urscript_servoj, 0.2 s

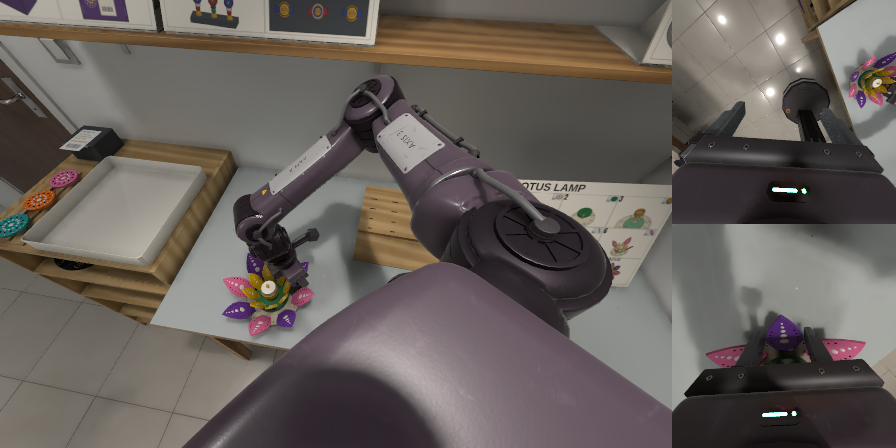R joints 85 33 -121 100 -68 -12 -104, 404 -202 50, -3 -19 -98, -99 16 0, 56. L joints -19 137 34 112 -76 42 140, 428 279 422, 0 0 -100, 0 -100 0, 110. Torso joints 814. Base. Head -45 54. Camera 108 -52 716, 42 -42 -81, -71 -71 0
servoj([1.4916, 0.5812, -2.1162, 1.7496, -1.1877, -0.2157, -1.8088]) # right
rq_move(124) # right
servoj([-0.3336, 2.3941, 0.6016, 1.9627, -1.3243, 0.7413, 2.4518]) # left
rq_move(0) # left
set_torso([0.814])
set_base([0.000, 0.000, 0.0000])
set_head([-0.7862, 0.9338])

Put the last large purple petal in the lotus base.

servoj([1.5065, 0.5849, -2.1072, 1.7673, -1.2058, -0.2080, -1.7961]) # right
rq_move(103) # right
servoj([-0.3325, 2.3935, 0.6017, 1.9640, -1.3248, 0.7413, 2.4522]) # left
set_base([0.000, 0.000, -0.0002])
set_head([-0.7847, 0.9338])
